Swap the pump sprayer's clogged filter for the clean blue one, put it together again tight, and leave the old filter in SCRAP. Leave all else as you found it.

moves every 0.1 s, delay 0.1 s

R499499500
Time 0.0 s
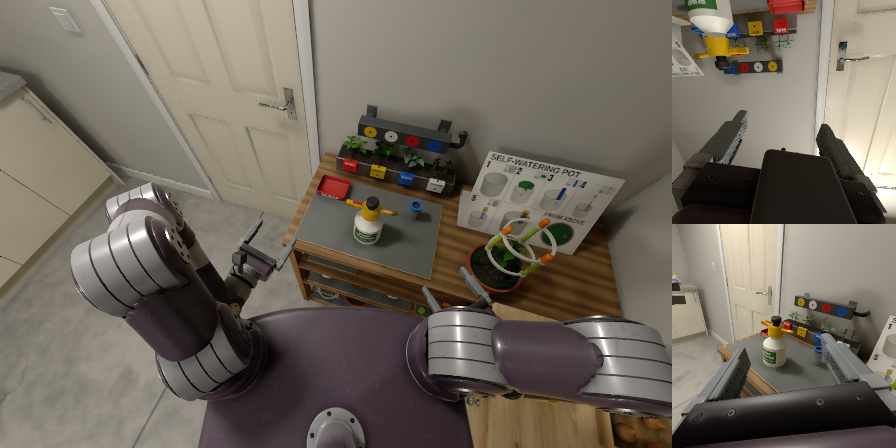C559 R565666310462507592589474539094e619602250 L458663344542507590413477543094e420597312

B501500496
B505500485
L499499500 B509501470
B513501456
B517501445
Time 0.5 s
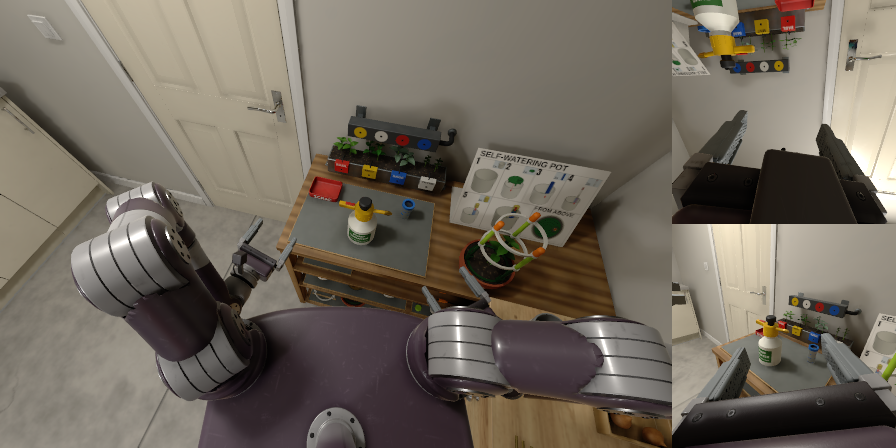C559 R564666310462507592589474539094e619602251 L458663344542507590413477543094e420597313

B520501436
R500500501 B522501430
B522501428
B522501428
B521501433
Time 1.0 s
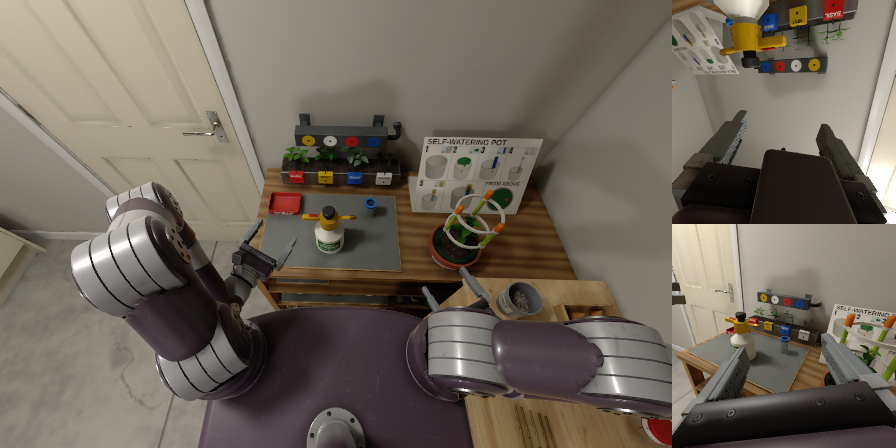C559 R565666310462508592589474539094e619602252 L458663344542507590413477543094e419597309

B519501440
B515501451
B511501463
B506501478
hold
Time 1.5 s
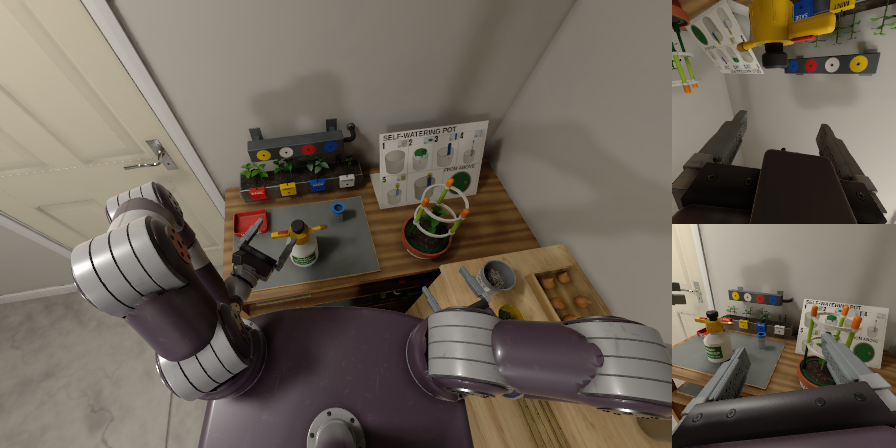C559 R564666310462508592589474539094e619602249 L458663344542507590413477543094e420597311

hold
hold
hold
hold
R496500503498499499500 L497500501501499502500
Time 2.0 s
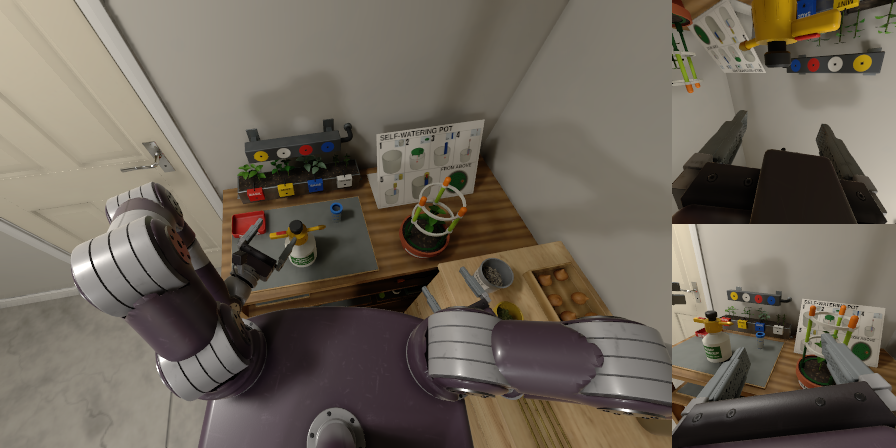C559 R564666310462508592588474539094e619602250 L458663344542507590413476543094e420597312

R492501505496497497500 L494501500503499505500
R487502509493494494500 L491501499505498510500
R482503513490492492500 L487502499506496513500
R478503514488491490500 L485503500507496515500
R476505514487491489500 L485504500508496516500
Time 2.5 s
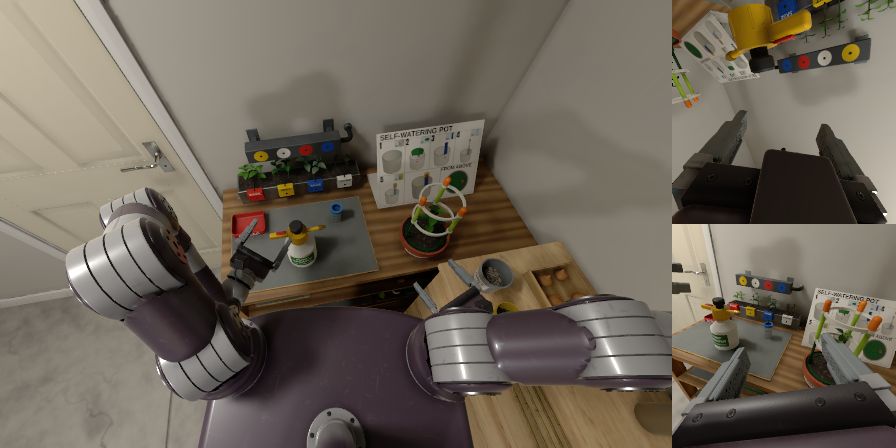C559 R557667315454525585580471552094e618593268 L453664344537506593417457535094e417598309

R475506513487491489500 L486503499508496517500
R475506511488491489500 L487503499507496517500
R477507509488492488500 L488504499506497517500
R480509509488493487500 L489505498506497518500
R484511507488494487500 L490505498506497518500
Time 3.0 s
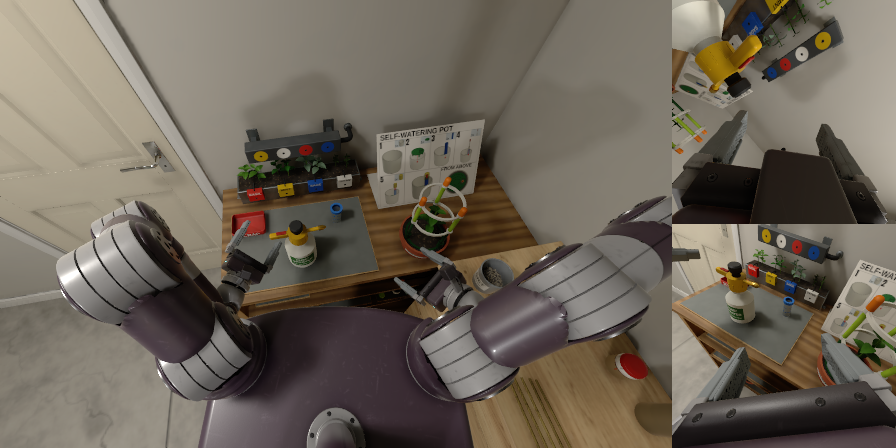C559 R544672322451557566562469572094e601580300 L446667343528503596437425521094e414601304

R490513505487496487500 L491505498506497517500
R497514503488498486500 L492505498506498517500
R502514503489500485500 L492505498506498518500
R505512505490501484500 L493506498505498518500
R505509508491502483500 L494506498505498518500
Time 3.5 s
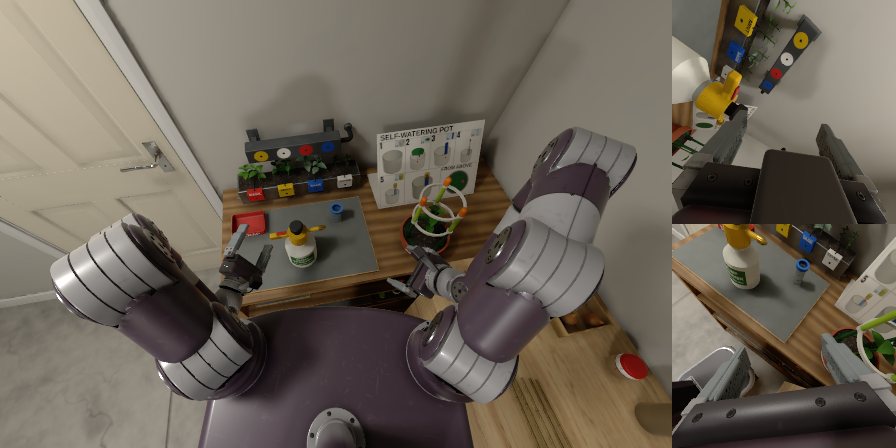C559 R543679326469580551553470580094e576570317 L442670343523501597465407510094e413605301

R502505513492502482500 L495506498505498518500
R495502518492500482500 L496507499505499518500e496510499
R482498522492499485500 L497508498505499518500
R470496524492497488500 L497508498505499518500
R459495521492496493500 L498507498505499518500
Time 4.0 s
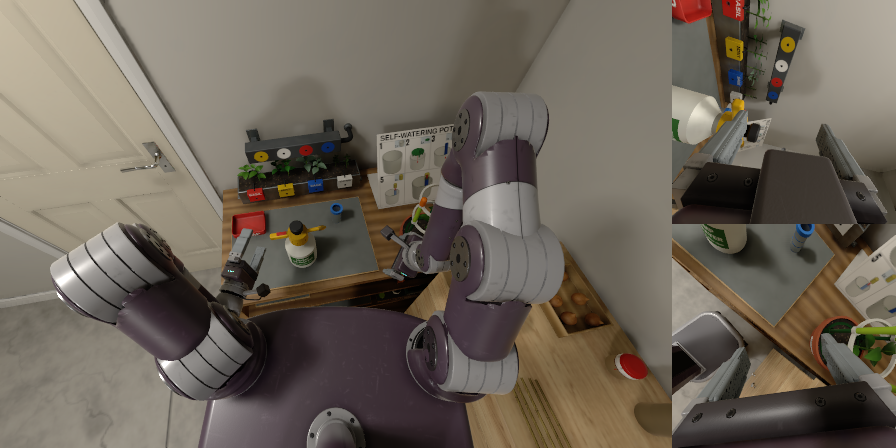C559 R534680337491592538543469585094e542559319 L440675342521499598498400499094e413611299

R453496517491495496500 L500507498505500518500e497511501
R450497513489495498500 L501508498504500518500e496512502
R451498510488496499500 L501508498504500517500
R465500507491497499500 L502506498503500513500
R480499505495498500500e490504496 L502504498502500508500
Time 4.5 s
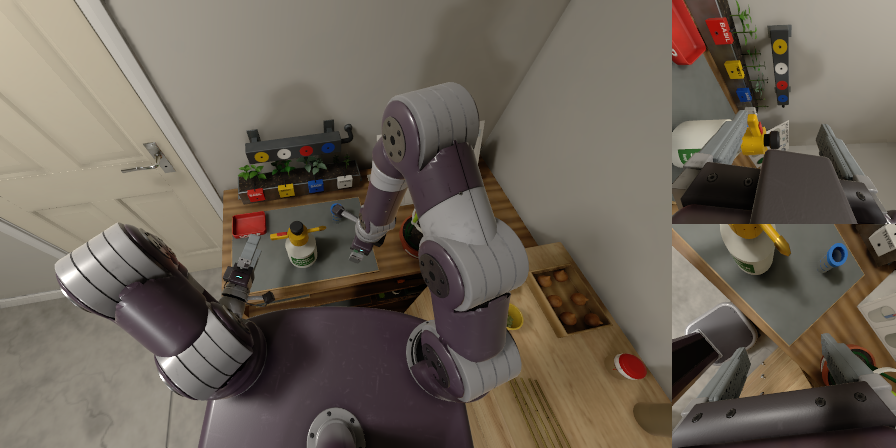C559 R512680342493598521536483592094e523556315 L440680342521498598525404492094e412617299

R486498504496499500500 L502502498501500505500
R486500501496499500500 L503501498501500505500
R485501500497499500500 L502501499502500505500
R485500501497500499500 L501502499502500505500
R484498503496500498500 L501503499501500506500
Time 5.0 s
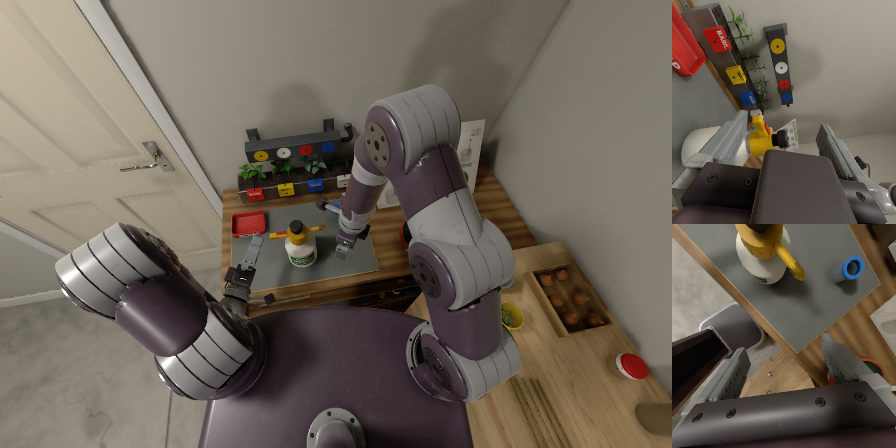C559 R502679344493599513535490593094e519557314 L441680342522497598536407489094e413618298

R474498507493500496500e482508504 L503505499502500510500
R460499511490500495500e474516506 L505508498504501515500e500512502
R453499517492501496500 L505511498505501518500e499514502
R452499520495502498500 L505511499505501518500
R455499522498503499500 L508510498506501518500
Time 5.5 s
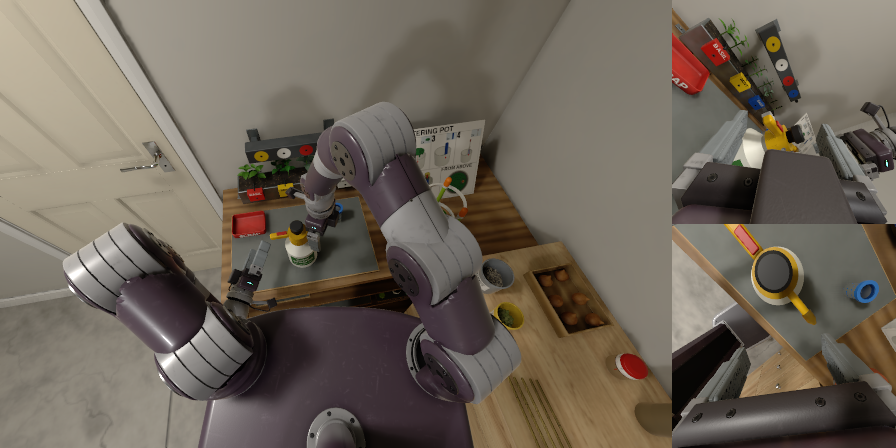C559 R483678351500600500536500593094e508566316 L443685341524496597558421482094e414623298

R459499522500503500500 L509510497506502518500
R469500518501502501500 L509511498505502518500
R480500511 L509512498505502518500
R491500505 L511512498506502518500
R498499501500501501500 L512512498506503518500
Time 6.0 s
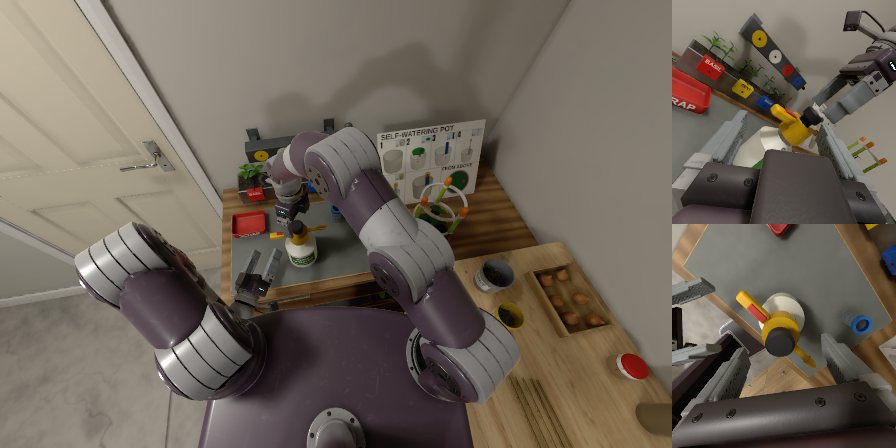C559 R468678359501600500539500592094e501576318 L447691341529494596580447472094e418630298

L512513498506503517500
L513513498507503517500
L514513498507503517500
L514514498507504517500
L514514498507504517500
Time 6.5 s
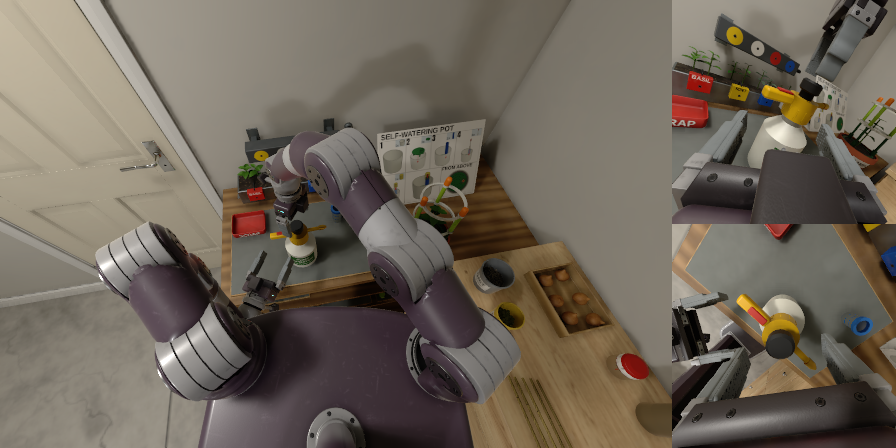C559 R467678359500600500540500592094e501576318 L454699341537491592590479462094e422638298

L514513498506504515500
L511509498505503511500
L507505498503502508500
L504502499
L502500499501500501500
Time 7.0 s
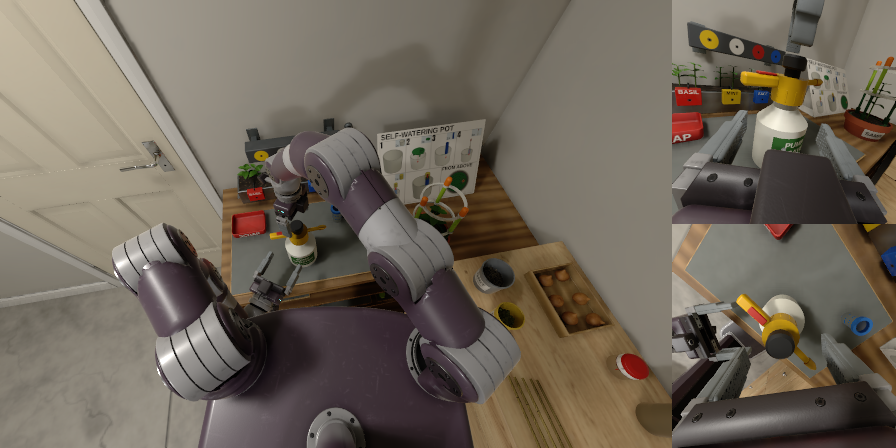C559 R467678359500600500540500592094e501576318 L458704340543492590590500457094e425642298

hold
L501499499500500500500
hold
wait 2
R502498498 L502498498
hold
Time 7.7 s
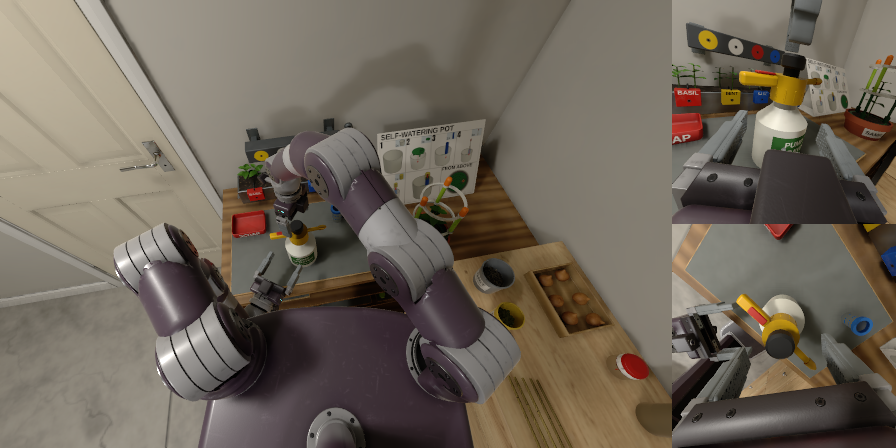C559 R467678359500600500540500592094e501575318 L459704340543491590590500457094e426642298

L501499499
hold
hold
R501503498 L503499503
R502509497500500500487 L505498508
R502518496 L509497515
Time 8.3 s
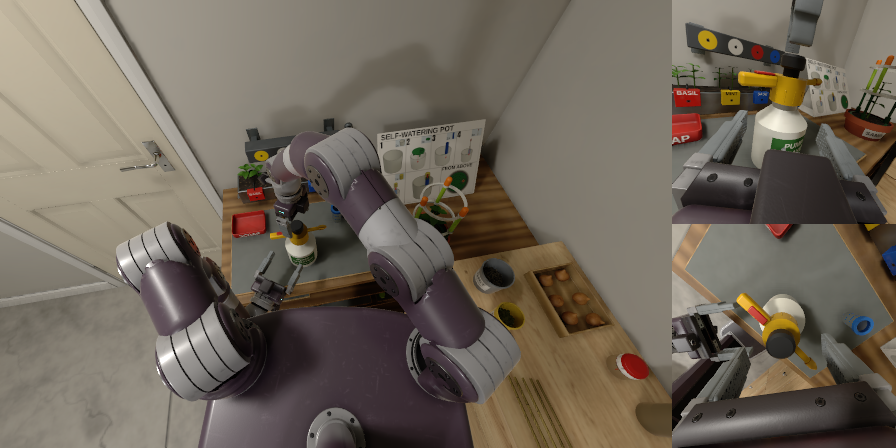C559 R468681359500600499540500592082e501576319 L460703343543491590590500457094e428642300

R501525496 L512497522
R501529496 L514499525
R501528497 L514502524
R501523498 L511503520
R501517498 L508503516500500500474
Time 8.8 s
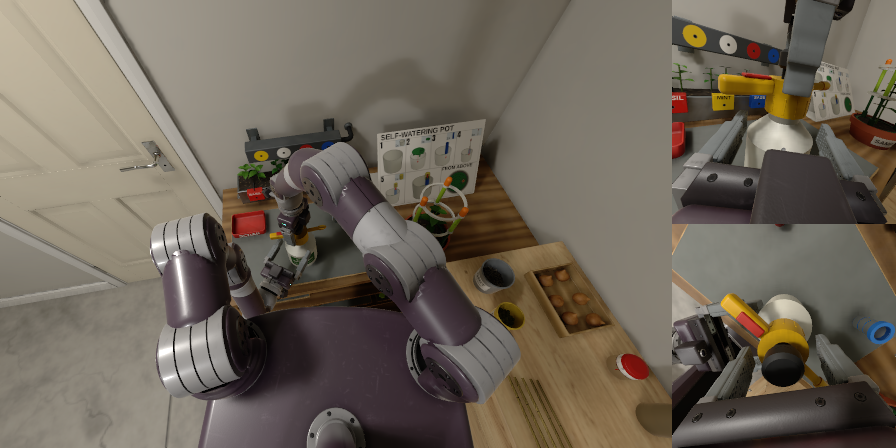C559 R467694357500600499540501592081e498586321 L466704354543491590590500457094e439642308

R501510498 L505503509
R501504499 L503501503
L502506502
R501501502
R501500502500500500460
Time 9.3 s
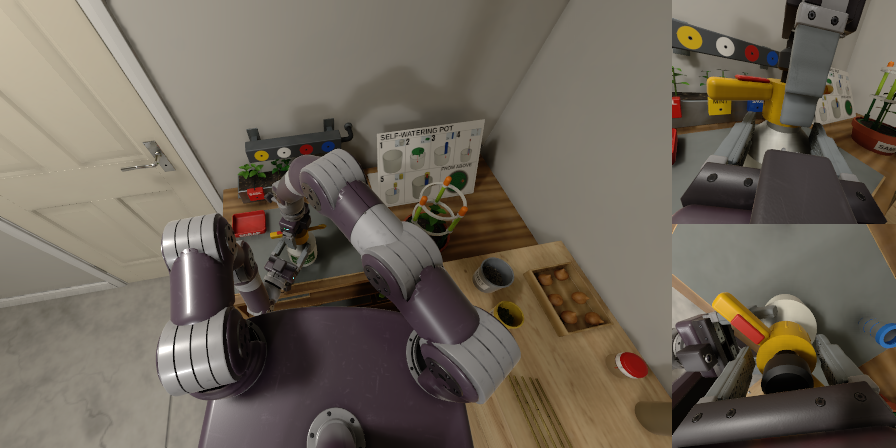C559 R468697358500600500540500592081e497589323 L467703358543488589590500457073e441643311

R501500501500500500460
R501500501500500500460
R500500499500500500490
R500500499500500500490
R500500499500500500490
hold
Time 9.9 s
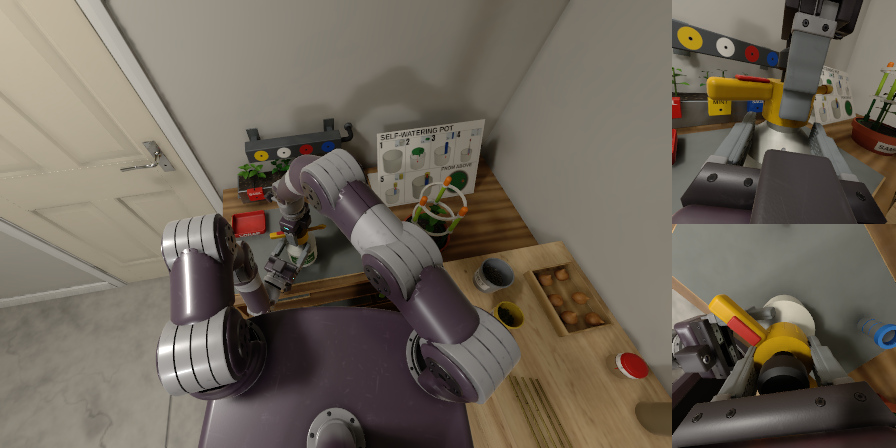C559 R468697359500600500540500592062e497589323 L467703358543488589590500457073e441643310

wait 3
R500500499500488500500
R500500499500475500500
R500500499500462500500
R500500499500453501500
R500499498499448501500
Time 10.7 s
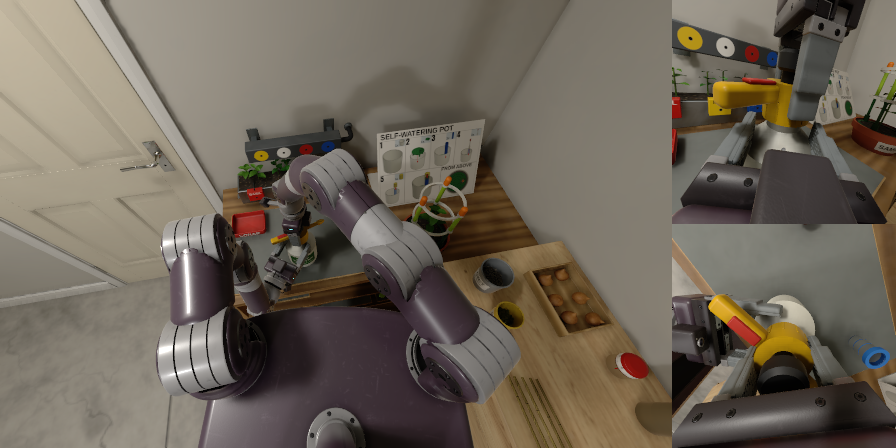C559 R468697359500600500489500599062e497589323 L467703358543488589590500457073e441643310

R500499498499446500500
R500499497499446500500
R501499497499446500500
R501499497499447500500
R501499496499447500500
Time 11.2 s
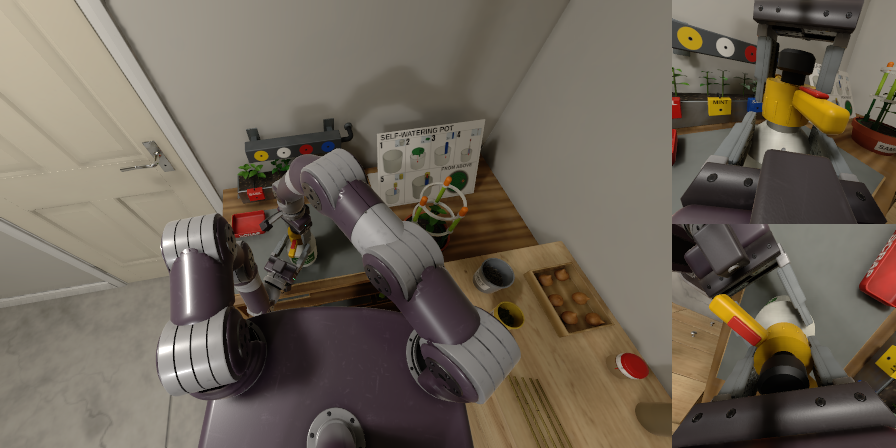C559 R467697359500600501410499544062e497589322 L467703357543488589590500457073e441643310

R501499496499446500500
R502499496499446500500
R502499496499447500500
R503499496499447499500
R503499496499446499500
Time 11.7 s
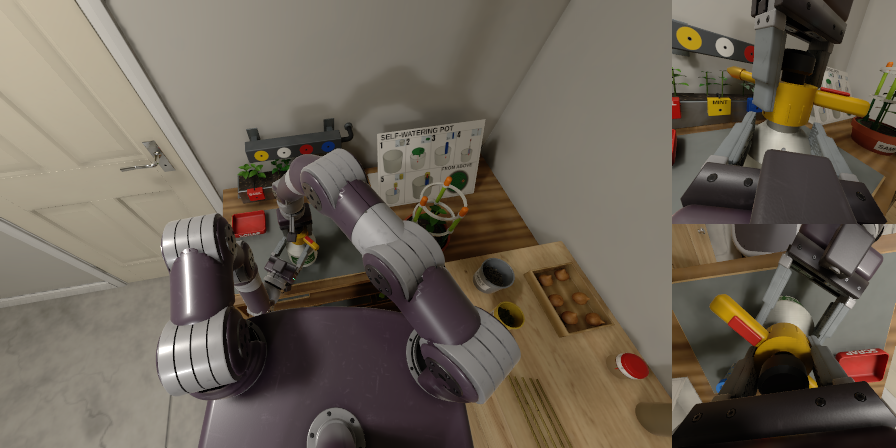C559 R467697359499600501409500458062e498589322 L467703357543488589590500456073e441643310

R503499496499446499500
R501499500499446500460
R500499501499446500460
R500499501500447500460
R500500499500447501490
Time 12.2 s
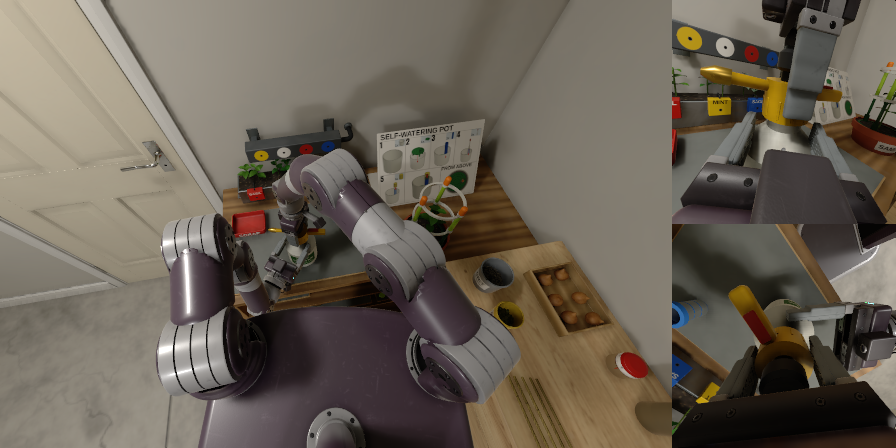C559 R467697359500600500497500400062e497589322 L467703358543488589590500457073e441643310

R501499498499447500490
R501499498499447500490
R501499497499447500500
R501499497499447500500
R502499497499447500500
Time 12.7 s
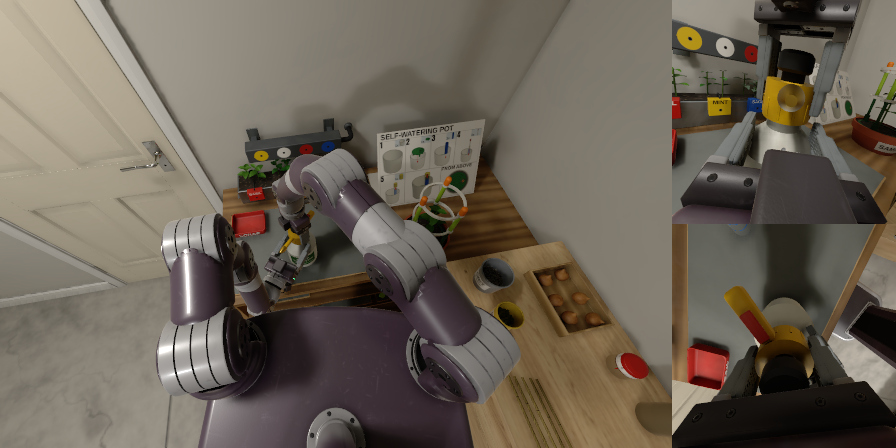C559 R467696359500600501583501444062e497588322 L467703358543488589590500457073e441643310

R502499497499447500500
R502499497499447500500
R502499497499449500500
R502499497499458499500
R503499497499470499500
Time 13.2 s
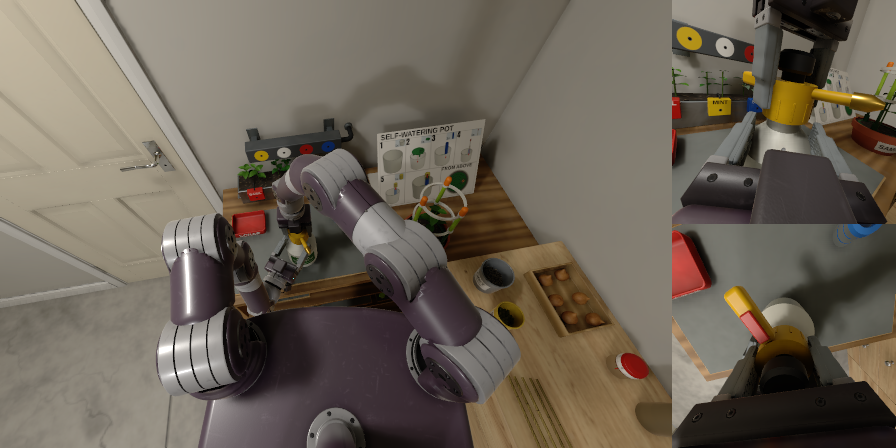C559 R467696359500600501594500533062e498588322 L467703358543488589590500457073e441643310

R503499497499484499500
hold
hold
R503499497499500499523
hold
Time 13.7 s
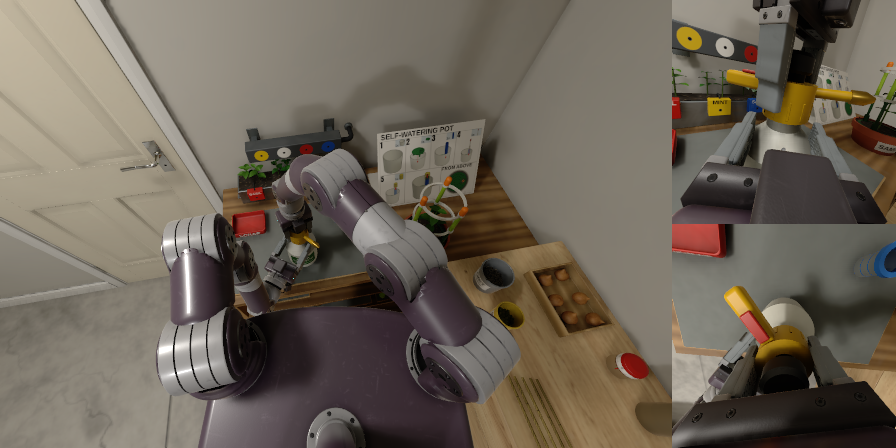C559 R467696358500600500589500546079e498588322 L467703358543488589590500456073e441642310

hold
hold
R501499501
R501489501
R501478501500502500500
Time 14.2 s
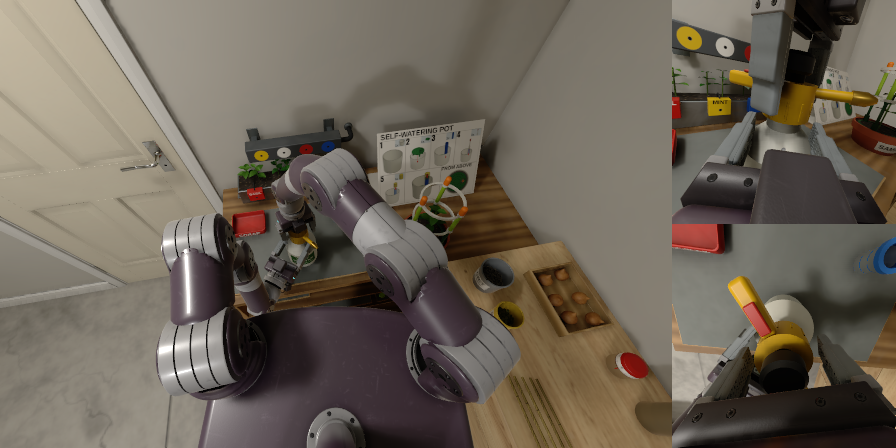C559 R468693358500600500589500546085e498587322 L467703358543488589590500457073e441643311

R500474501500508500500
R501478501499517500500
R501487501500530500500
R501496501500542500500
R501500501500547500500
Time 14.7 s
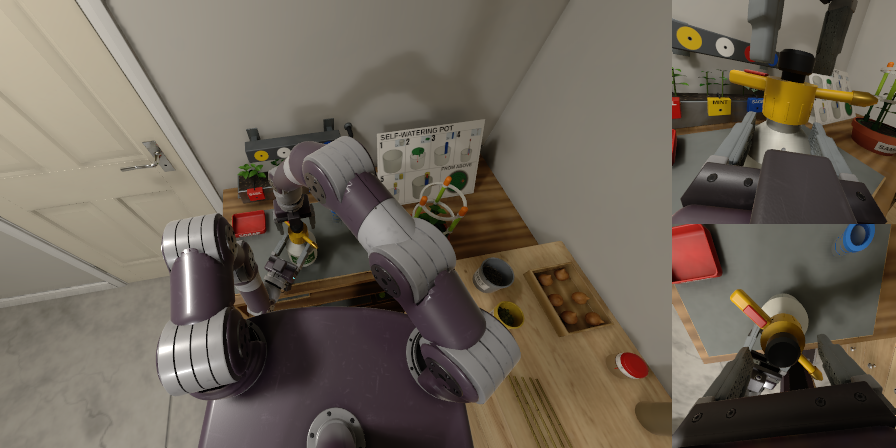C559 R467685358500600500600500505085e499580320 L467703358543488589590500457073e441643311

R501500501500548500500
R501500501500548500500
R501500501500547500500
R501500501500548499500
R500500501500548499500
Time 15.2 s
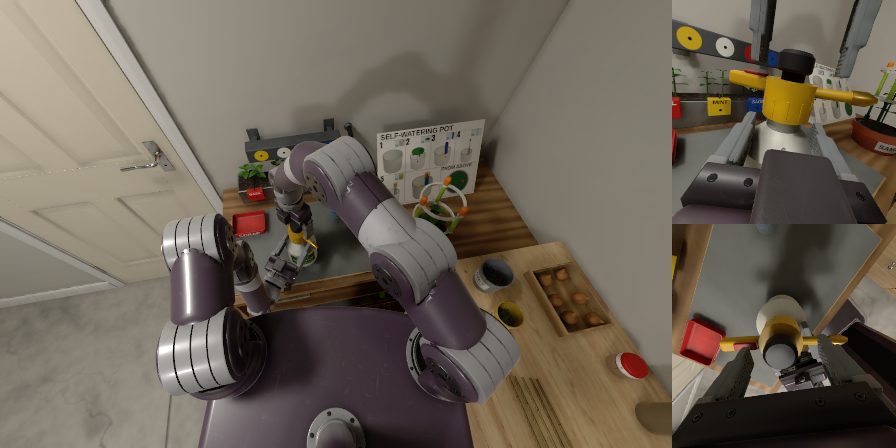C559 R468685358500600500559500419085e499580320 L467703358543488589590500457073e441643311

R500501501500548500500
R501501501500547500500
R501500501500547500500
R501500501500548500500
R501500501500548500500
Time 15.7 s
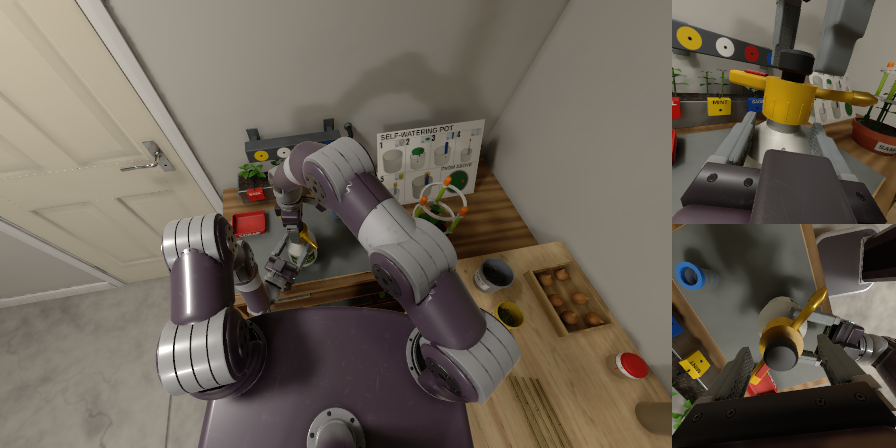C559 R467685358500600500473500404085e499580320 L467703358543488589590500457073e441643311

R501502501500546500500
R501509501500536500500
R501517501500523500500
R501524501500511500500
R501526501
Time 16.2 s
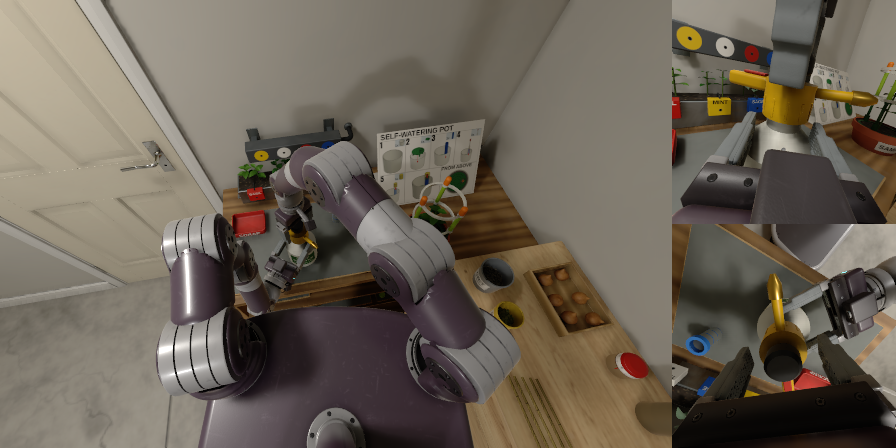C559 R468693358500600500432500427085e498585321 L467703358543488589590500457073e441642311

R501517501500500500500
hold
R500501500
R500500500500500500460
R501500501500500500460
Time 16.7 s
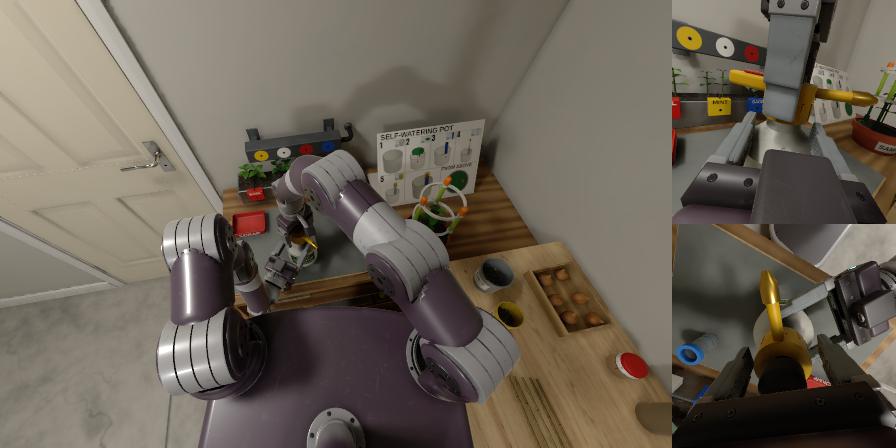C559 R467696358500600500432500427077e498589322 L467703358543488589590500457073e441643311

R501500501500500500460
R500500500500500500490
R500500499500498500490
R500500500500489500490
R500500500500477500500
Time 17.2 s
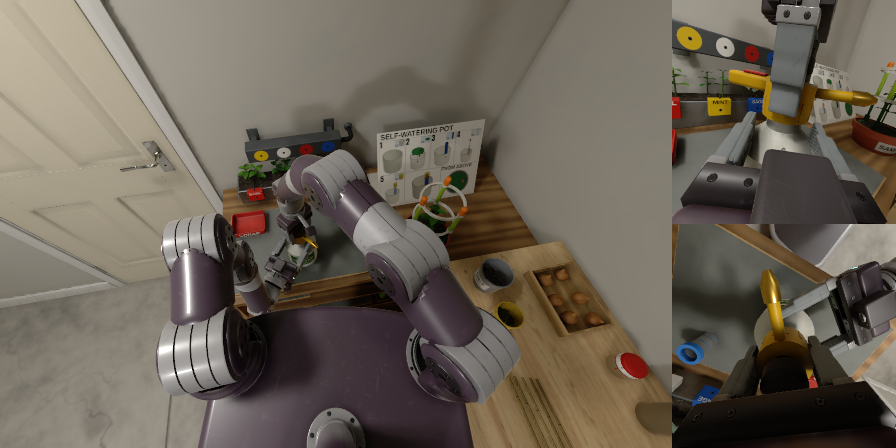C559 R468696358500600500437500422062e498589322 L467703358543488589590500457073e441643310

R500500499500463501500
R500500499500452501500
R499500499499447501500
R499500498499446501500
R499500497499447501500
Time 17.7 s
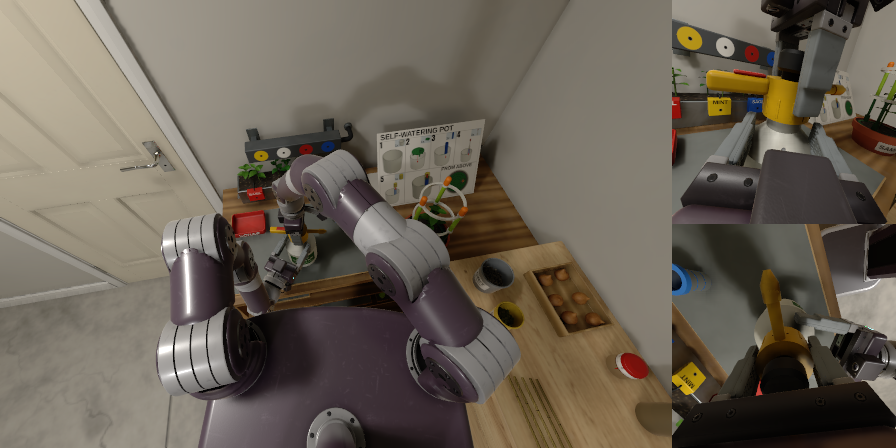C559 R468696359500600501517501401062e498589322 L467703358543488589590500457073e440643310

R499500497499447500500
R499500496499446500500
R500500496498446500500
R500500496498446500500
R501500495498446500500
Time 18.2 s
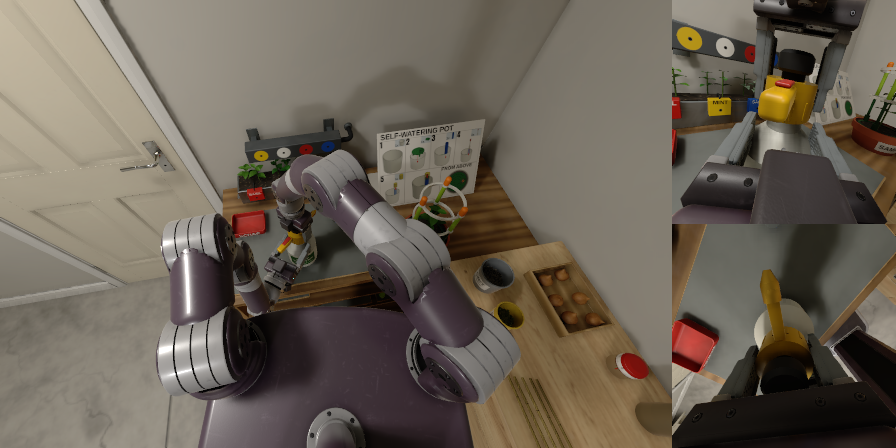C559 R467696359500600501592501461062e498589322 L467703358543488589590500457073e441643310

R501499495498447500500
R502500495498449500500
R502500495498457499500
R503500495499469499500
R503500495499483499500
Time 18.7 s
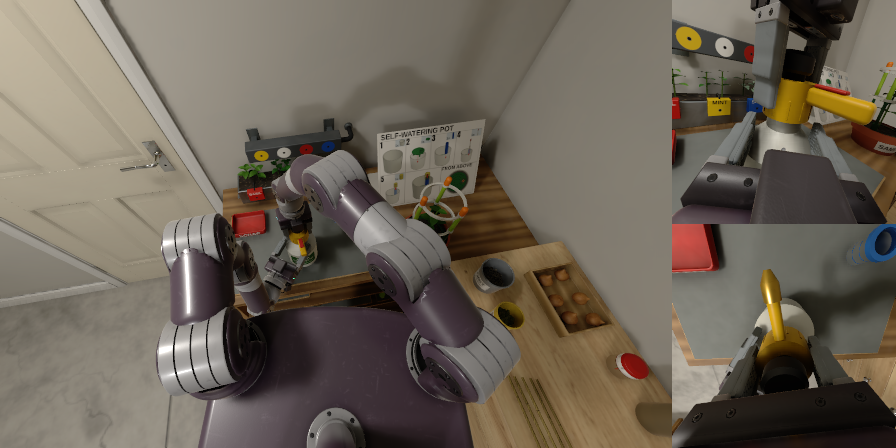C559 R467696359499600501590500544062e498589321 L467703358544488589590500456073e441643310

R503500495
hold
hold
R503500495499500499523
hold
hold
